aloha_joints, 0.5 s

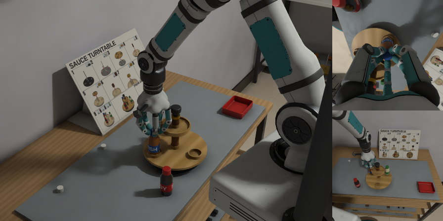R joints -5 29 113 0 37 39, 543 39 153, 0 0 -100, 82 -57 0, 23, tips 0 -20 147, 18 -6 147, 11 15 148, -12 16 147, -19 -6 148. Torso joints 748. Base. Camera -256 758 931, 60 -58 -55, -70 -72 0
[-0.079, 0.512, 1.980, -0.002, 0.647, 0.689, 0.14, 0.000, -0.020, 0.147, 0.018, -0.006, 0.147, 0.011, 0.015, 0.148, -0.012, 0.016, 0.147, -0.019, -0.006, 0.148, 0.748, 0.000, 0.000, 0.000]

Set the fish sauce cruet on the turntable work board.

[-0.079, 0.456, 1.932, -0.003, 0.753, 0.750, 0.03, 0.000, -0.005, 0.141, 0.001, 0.000, 0.136, -0.001, -0.002, 0.136, 0.001, -0.001, 0.136, -0.001, 0.000, 0.137, 0.748, 0.000, 0.000, 0.000]
